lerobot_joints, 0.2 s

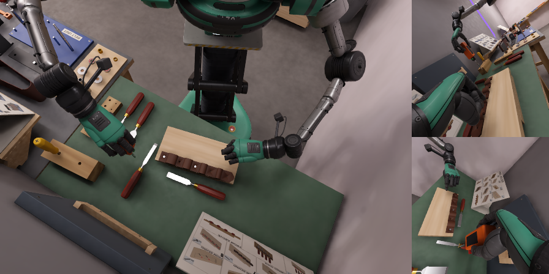R joints 113 80 -109 110 110 -55 -25, 454 -271 1088, -1 3 -100, 64 77 2, 42, tips 14 16 125, 21 69 125, 5 76 127, -13 71 122, -28 66 109. L joints 33 42 -47 94 112 -53 -73, 431 33 929, 3 -50 -86, -6 86 -50, 0, tips 21 -44 81, 18 -48 125, 6 -44 74, -10 -40 66, -22 -39 60. Torso joints 338. Base. Camera 663 -55 1732, -33 2 -94, -5 100 4
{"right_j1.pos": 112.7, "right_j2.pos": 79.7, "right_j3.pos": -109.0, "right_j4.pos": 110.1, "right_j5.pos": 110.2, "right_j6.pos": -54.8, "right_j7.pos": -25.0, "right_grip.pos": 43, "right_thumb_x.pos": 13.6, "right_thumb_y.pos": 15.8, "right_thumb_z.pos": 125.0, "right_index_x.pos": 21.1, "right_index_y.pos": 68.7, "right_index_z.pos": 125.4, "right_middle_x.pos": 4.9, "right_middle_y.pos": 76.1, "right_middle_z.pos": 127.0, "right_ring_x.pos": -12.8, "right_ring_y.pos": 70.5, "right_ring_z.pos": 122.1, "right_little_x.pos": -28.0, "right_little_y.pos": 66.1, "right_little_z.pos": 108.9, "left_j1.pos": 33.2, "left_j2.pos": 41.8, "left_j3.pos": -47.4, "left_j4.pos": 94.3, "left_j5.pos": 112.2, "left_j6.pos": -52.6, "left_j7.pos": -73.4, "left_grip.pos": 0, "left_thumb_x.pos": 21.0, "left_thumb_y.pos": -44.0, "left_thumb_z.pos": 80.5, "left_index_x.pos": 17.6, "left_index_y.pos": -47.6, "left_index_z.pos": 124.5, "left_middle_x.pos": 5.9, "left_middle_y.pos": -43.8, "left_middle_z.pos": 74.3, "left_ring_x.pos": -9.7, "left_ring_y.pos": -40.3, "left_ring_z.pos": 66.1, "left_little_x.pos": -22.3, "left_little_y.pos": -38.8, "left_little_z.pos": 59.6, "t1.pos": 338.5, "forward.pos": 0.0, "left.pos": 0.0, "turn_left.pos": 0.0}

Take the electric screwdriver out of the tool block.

{"right_j1.pos": 114.4, "right_j2.pos": 81.5, "right_j3.pos": -110.1, "right_j4.pos": 101.5, "right_j5.pos": 116.6, "right_j6.pos": -59.8, "right_j7.pos": -37.2, "right_grip.pos": 28, "right_thumb_x.pos": 13.1, "right_thumb_y.pos": 25.3, "right_thumb_z.pos": 124.0, "right_index_x.pos": 21.3, "right_index_y.pos": 68.1, "right_index_z.pos": 125.1, "right_middle_x.pos": 3.9, "right_middle_y.pos": 68.1, "right_middle_z.pos": 125.0, "right_ring_x.pos": -12.7, "right_ring_y.pos": 67.8, "right_ring_z.pos": 121.4, "right_little_x.pos": -27.9, "right_little_y.pos": 66.0, "right_little_z.pos": 108.9, "left_j1.pos": 33.2, "left_j2.pos": 42.0, "left_j3.pos": -47.4, "left_j4.pos": 94.5, "left_j5.pos": 112.2, "left_j6.pos": -52.6, "left_j7.pos": -73.3, "left_grip.pos": 0, "left_thumb_x.pos": 21.1, "left_thumb_y.pos": -44.1, "left_thumb_z.pos": 80.6, "left_index_x.pos": 16.8, "left_index_y.pos": -47.9, "left_index_z.pos": 124.3, "left_middle_x.pos": 5.8, "left_middle_y.pos": -43.8, "left_middle_z.pos": 74.3, "left_ring_x.pos": -9.5, "left_ring_y.pos": -40.0, "left_ring_z.pos": 66.3, "left_little_x.pos": -22.2, "left_little_y.pos": -39.0, "left_little_z.pos": 60.0, "t1.pos": 337.5, "forward.pos": 0.0, "left.pos": 0.0, "turn_left.pos": 0.0}
